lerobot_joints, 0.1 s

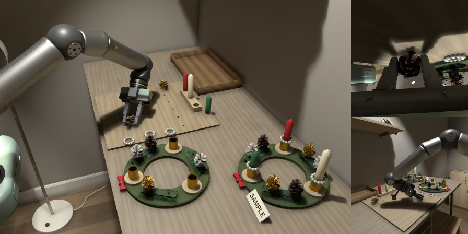R joints -20 60 13 69 -32 101 -17, 526 157 915, -41 -66 -63, 85 -53 0, 34. Torso joints 538. Camera 387 -767 1572, 26 78 -57, 94 -33 -1
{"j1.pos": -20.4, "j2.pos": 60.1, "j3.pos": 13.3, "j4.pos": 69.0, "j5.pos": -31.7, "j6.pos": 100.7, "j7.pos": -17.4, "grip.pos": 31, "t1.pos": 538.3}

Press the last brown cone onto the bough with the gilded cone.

{"j1.pos": -20.4, "j2.pos": 59.4, "j3.pos": 13.4, "j4.pos": 69.0, "j5.pos": -31.6, "j6.pos": 101.3, "j7.pos": -17.7, "grip.pos": 22, "t1.pos": 538.3}
